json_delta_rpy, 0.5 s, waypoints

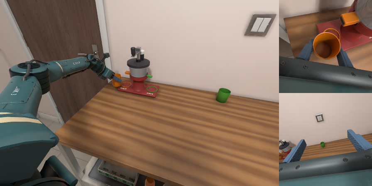R 368 -262 478, 97 24 -7, 24 -97 1, 110. L 616 577 75, 68 -17 -71, -24 -97 0, 56. Base. Head 34 34. Camera 102 50 460, 68 47 -57, 57 -82 0

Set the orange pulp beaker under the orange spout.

{"right": {"position": {"x": -0.2, "y": -0.2, "z": 0.0}}, "left": {"position": {"x": 23.0, "y": -16.4, "z": -1.5}, "rotation": {"roll": 0.1, "pitch": 0.0, "yaw": 0.0}, "grip": 0.43}}
